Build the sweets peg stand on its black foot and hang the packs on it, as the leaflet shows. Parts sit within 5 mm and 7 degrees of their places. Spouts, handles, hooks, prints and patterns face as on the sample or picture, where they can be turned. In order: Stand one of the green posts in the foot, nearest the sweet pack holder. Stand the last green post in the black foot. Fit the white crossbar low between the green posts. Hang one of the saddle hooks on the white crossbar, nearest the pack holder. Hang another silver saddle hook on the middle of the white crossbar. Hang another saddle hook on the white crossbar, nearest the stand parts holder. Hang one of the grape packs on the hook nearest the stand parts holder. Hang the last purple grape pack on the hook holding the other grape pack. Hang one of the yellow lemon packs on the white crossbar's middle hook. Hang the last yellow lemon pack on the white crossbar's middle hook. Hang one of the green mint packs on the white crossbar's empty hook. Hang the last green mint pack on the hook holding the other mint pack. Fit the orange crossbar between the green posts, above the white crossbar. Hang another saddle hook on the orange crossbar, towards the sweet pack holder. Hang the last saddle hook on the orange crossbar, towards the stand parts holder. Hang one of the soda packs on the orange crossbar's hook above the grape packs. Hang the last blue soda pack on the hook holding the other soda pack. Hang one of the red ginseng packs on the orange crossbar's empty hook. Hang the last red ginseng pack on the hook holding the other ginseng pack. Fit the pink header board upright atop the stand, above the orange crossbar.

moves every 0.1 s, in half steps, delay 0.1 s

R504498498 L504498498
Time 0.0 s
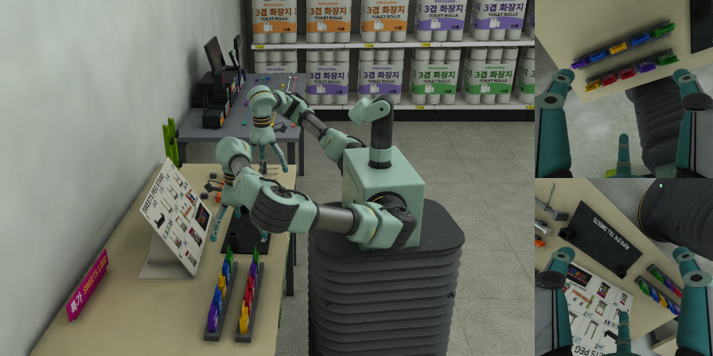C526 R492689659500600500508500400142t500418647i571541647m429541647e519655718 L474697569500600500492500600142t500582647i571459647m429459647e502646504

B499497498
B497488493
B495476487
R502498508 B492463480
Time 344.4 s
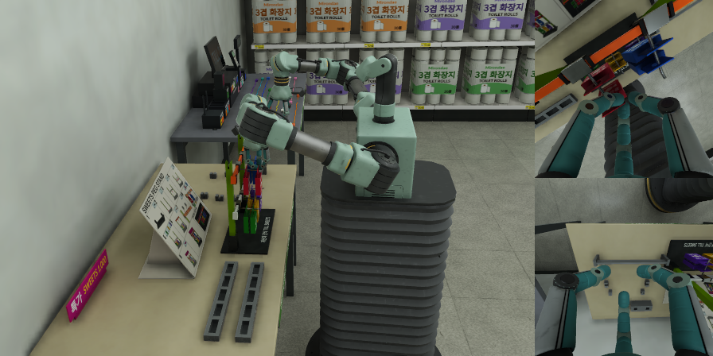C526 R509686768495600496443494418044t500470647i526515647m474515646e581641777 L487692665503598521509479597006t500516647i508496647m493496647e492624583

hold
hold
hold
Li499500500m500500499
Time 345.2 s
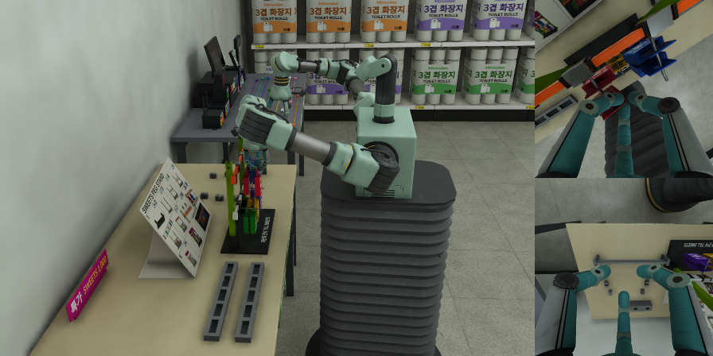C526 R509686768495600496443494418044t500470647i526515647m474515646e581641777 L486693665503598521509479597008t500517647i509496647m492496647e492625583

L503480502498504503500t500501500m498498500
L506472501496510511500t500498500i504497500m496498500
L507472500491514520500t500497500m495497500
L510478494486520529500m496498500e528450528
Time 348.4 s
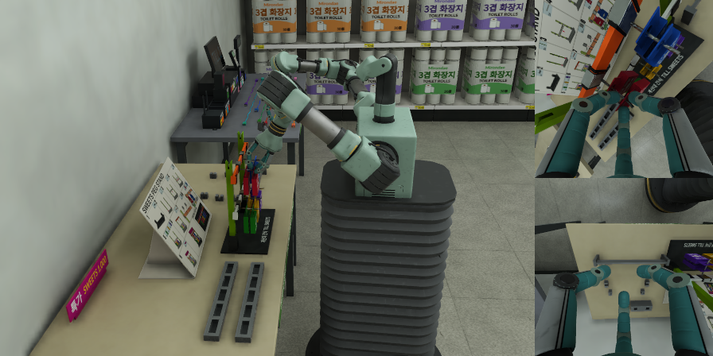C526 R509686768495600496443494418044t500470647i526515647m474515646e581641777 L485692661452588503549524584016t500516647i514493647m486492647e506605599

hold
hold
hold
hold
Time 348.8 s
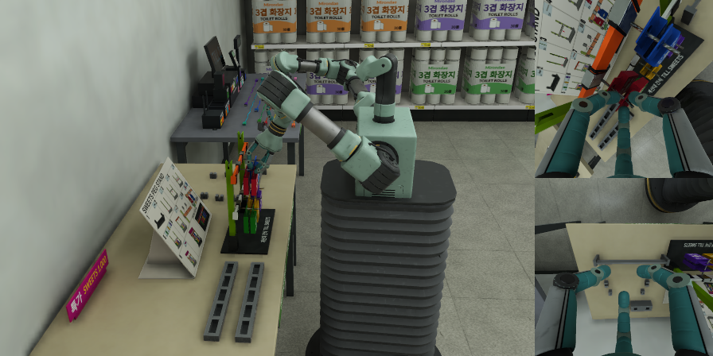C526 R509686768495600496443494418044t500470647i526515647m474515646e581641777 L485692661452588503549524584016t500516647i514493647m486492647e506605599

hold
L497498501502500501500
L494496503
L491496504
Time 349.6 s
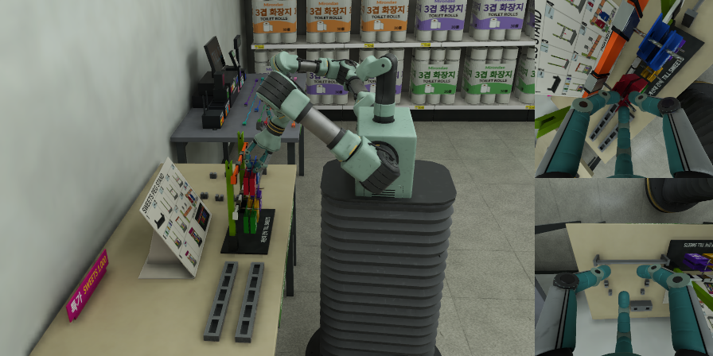C526 R509686768495600496443494418044t500470647i526515647m474515646e581641777 L484691662452587503549524584016t500516647i514493647m486492647e506605599

L531466495
L526462494
L521470496
L512480495
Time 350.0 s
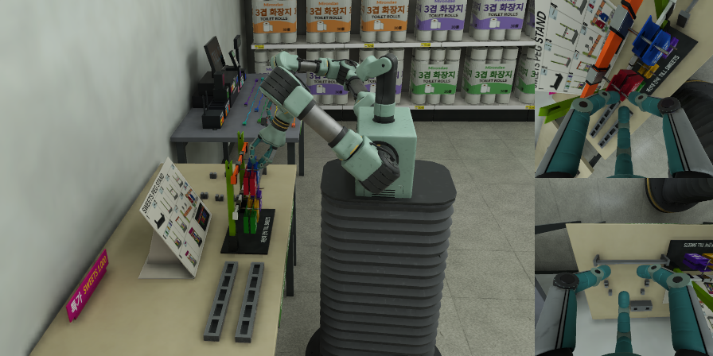C526 R509686768495600496443494418044t500470647i526515647m474515646e581641777 L488686662451587503549524584016t500516647i514493647m486492647e509601598

hold
hold
hold
hold
L501500503504494500500t500507500i507495500m493496500
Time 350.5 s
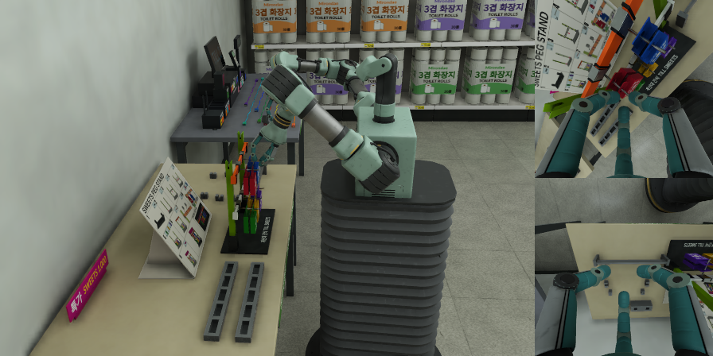C526 R509686768495600496443494418044t500470647i526515647m474515646e581641777 L489685662451587503549524584016t500516647i514493647m486492647e510601597

L499500509508486498500t500516500i514491500m486492500
L497504521514472496500t500522500i520488500m480489500
L495504532519462495500
L493506540525452493500
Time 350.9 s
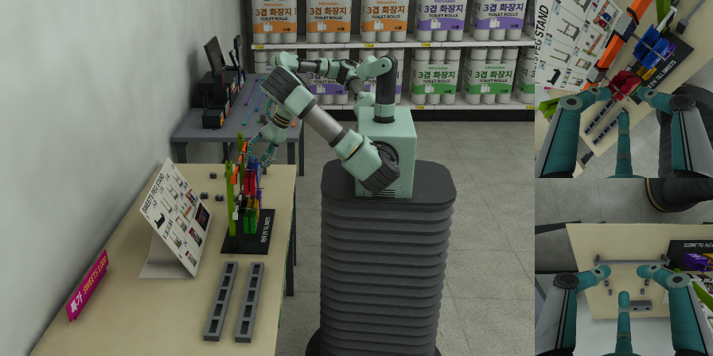C526 R509686768495600496443494418044t500470647i526515647m474515646e581641777 L488686664452588503541519589051t500534647i528483647m472484647e509602599

L492508546527446493500
L489508547530442492500
L491510548530442492500
L491508548530442492500
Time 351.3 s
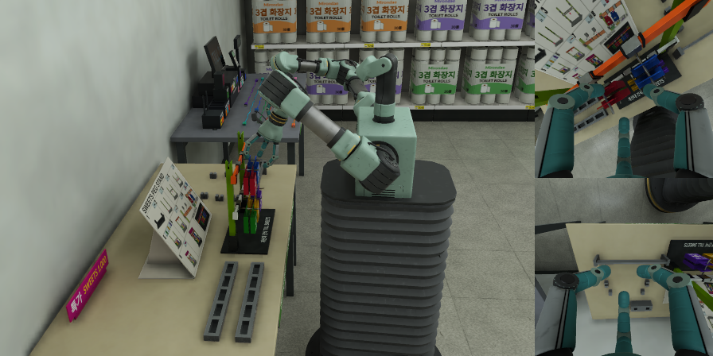C526 R509686768495600496443494418044t500470647i526515647m474515646e581641777 L486687673456590502508501600064t500540647i534480647m465480647e506608606

L491508548530442492500
L490506545529446494500
L493506540526450494500
L494504531521460496500
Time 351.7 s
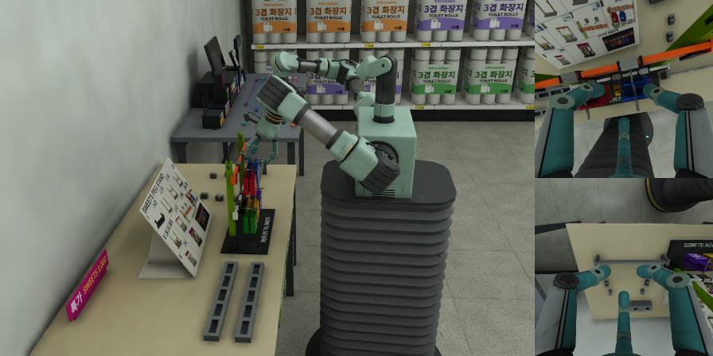C526 R509686768495600496443494418044t500470647i526515647m474515646e581641777 L485689680458591503479487597064t500540647i534480647m465480647e505611611

L497504521515472497500
L498500511508484498500
hold
hold
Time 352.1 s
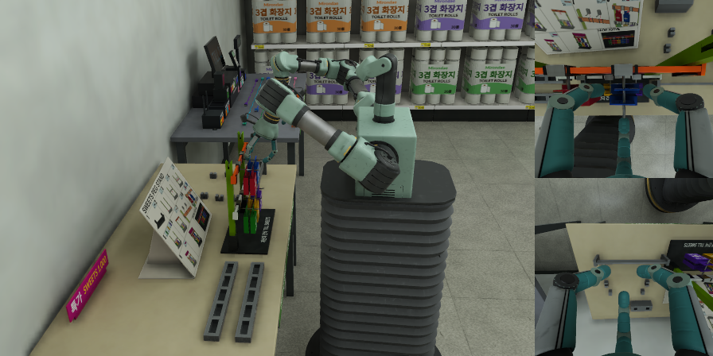C526 R509686768495600496443494418044t500470647i526515647m474515646e581641777 L484690684459591504463480591064t500540647i534480647m465480647e504615614

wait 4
L502506497
L501514498
L502524497
L502524497
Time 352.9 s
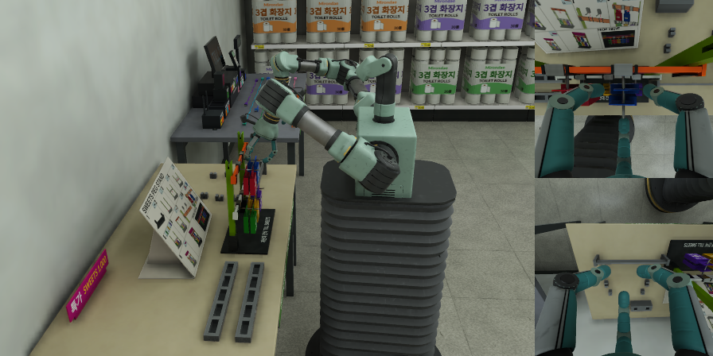C526 R509686768495600496443494418044t500470647i526515647m474515646e581641777 L484691684459591504463480591064t500540647i534480647m465480647e504616614

L502518492
L502508489
L501500487
L501498487
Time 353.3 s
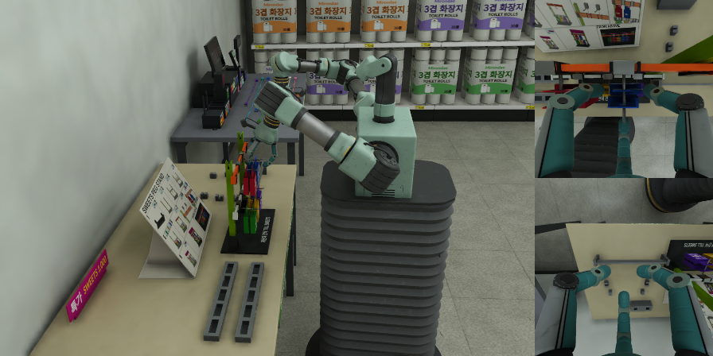C526 R509686768495600496443494418044t500470647i526515647m474515646e581641777 L484694684459591504463480591064t500540647i534480647m465480647e503617614

hold
hold
hold
hold
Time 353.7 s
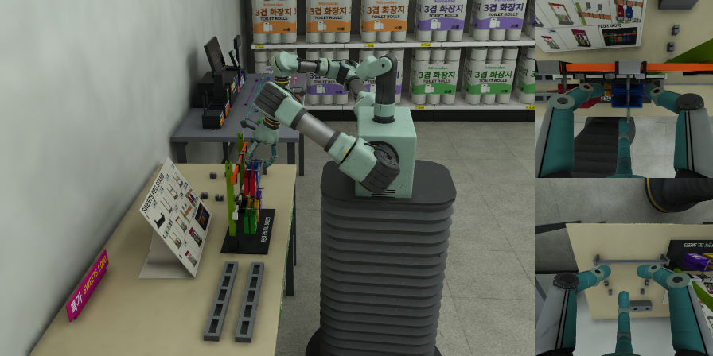C526 R509686768495600496443494418044t500470647i526515647m474515646e581641777 L483695682459591504463480591064t500540647i534480647m465480647e503617613

hold
hold
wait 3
L506494501
L511488504
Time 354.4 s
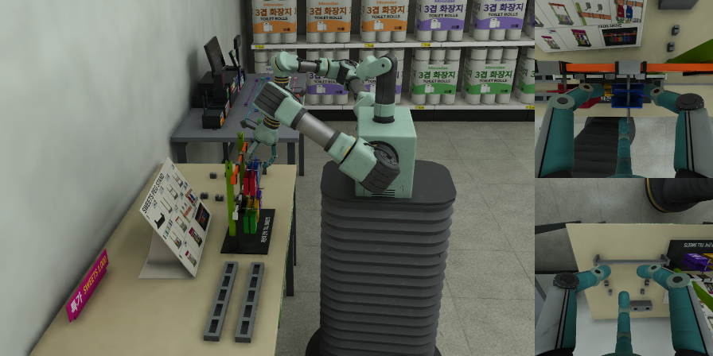C526 R509686768495600496443494418044t500470647i526515647m474515646e581641777 L483695682459591504463480591064t500540647i534480647m465480647e503617613

L523472504
L533460496
L532460481
L522470462
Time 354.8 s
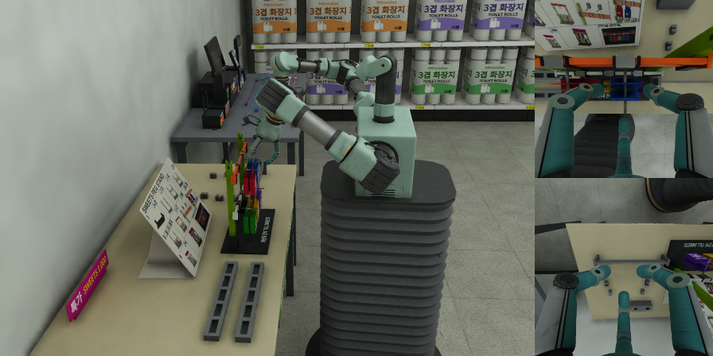C526 R509686768495600496443494418044t500470647i526515647m474515646e581641777 L487690683459591504463480591064t500540647i534480647m465480647e504615614

L508486438
L500494419
L494500411
L494500414
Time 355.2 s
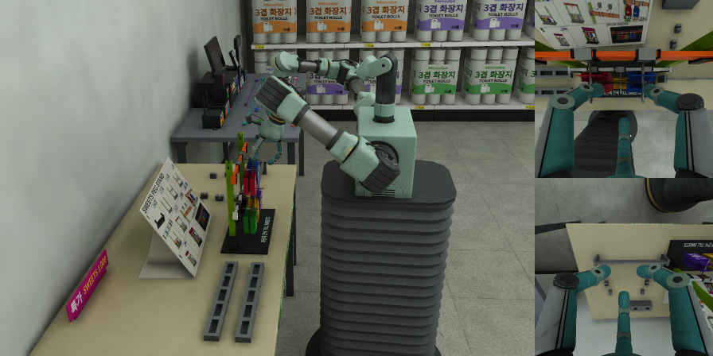C526 R509686768495600496443494418044t500470647i526515647m474515646e581641777 L488688671459591504463479591064t500540647i534480647m465480647e503610603

L496500431500498500500
L498498451
L500498472
L501498487500500500500
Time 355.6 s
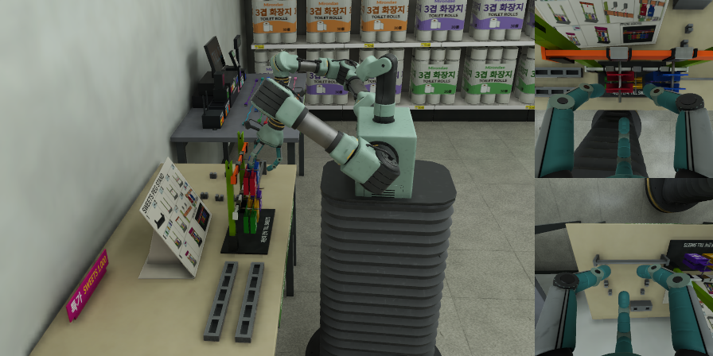C526 R509686768495600496443494418044t500470647i526515647m474515646e581641777 L488688662459591504462479590064t500540647i534480647m465480647e502609594

hold
hold
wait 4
L510494490t500491500i492505500m508504500
L520492481t500488500i489507500m511506500
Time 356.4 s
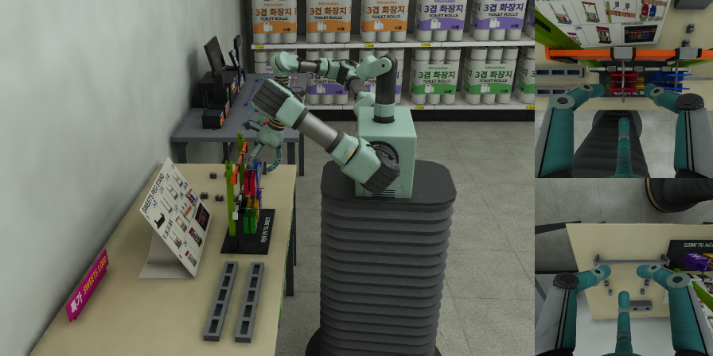C526 R509686768495600496443494418044t500470647i526515647m474515646e581641777 L488688662459591504463479590064t500539647i534480647m465480647e502609594

L529486461t500488500i489507500m511506500
L532486440500498500500t500497499i497502499m502501499
L519486412500494500500t500495498i493504497m507504497
L502492388500492500500t500496500i496502500m504502500
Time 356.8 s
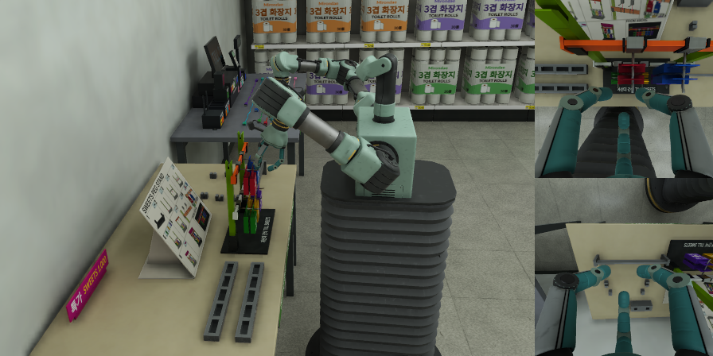C526 R509686768495600496443494418044t500470647i526515647m474515646e581641777 L492687654459591504462479590039t500528646i524487646m475486646e503607587

L487496370500490500500t500497501m503502501
L480498362500490500500t500498501m502501501e512500371
L481500360500488500500t500497499i495503498m504502498
L481500360500488500500t500499500i499501500m501500500
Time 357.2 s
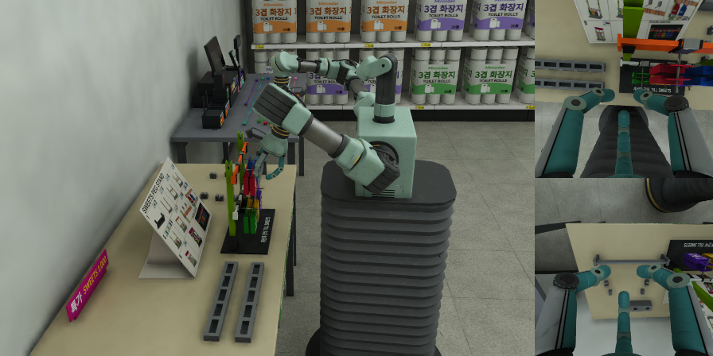C526 R509686768495600496443494418044t500470647i526515647m474515646e581641777 L490686632459591502457479588030t500523646i520489647m480488646e505606566

L481500360500488500500
L481500360500490500500i502499501m499500501
L481500357498490499500
L481502357498490499500e558534367
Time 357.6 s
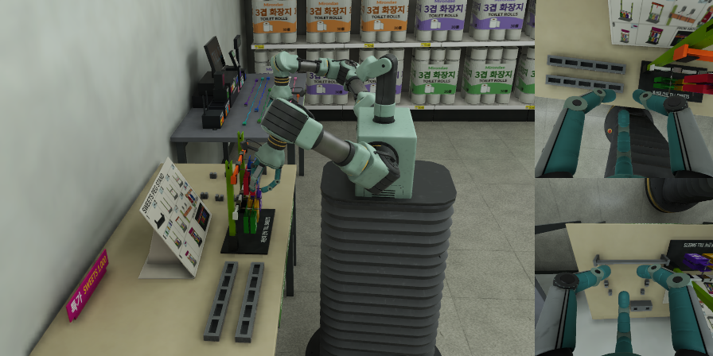C526 R509686768495600496443494418044t500470647i526515647m474515646e581641777 L487687608459591500452479585030t500523647i520489647m480488646e512610542

L480502359498488499500e567538372
L480502362500488500500e571548377
L480502362500488500500e570572379
L481502360499490502500e570592383
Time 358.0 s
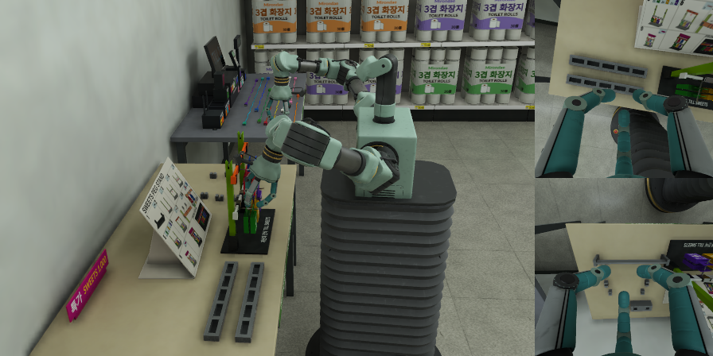C526 R509686768495600496443494418044t500470647i526515647m474515646e581641777 L483687585460591497446479581030t500523647i520489647m480489646e524618520

L480502359499490502500e571604393
L480502359497490501500e571608405
L480502359498488499500e571604421
L481502360498488499500e570600434
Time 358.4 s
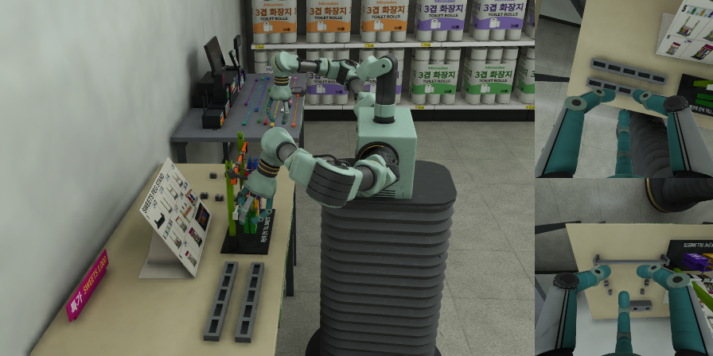C526 R509686768495600496443494418044t500470647i526515647m474515646e581641777 L480688565459591495442479579030t500523647i520489647m480489646e534632506

L481502360500488500500
L482502363499488502500
L482502372499490502500
L485502385497492501500
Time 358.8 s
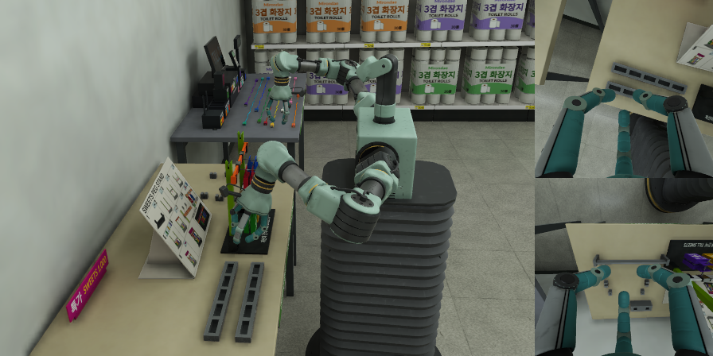C526 R509686768495600496443494418044t500470647i526515647m474515646e581641777 L477689539460591492436478574030t500523647i520489647m480489646e549652495

L488500412497494501500
L493498440
L497498468
L501496487500498500500
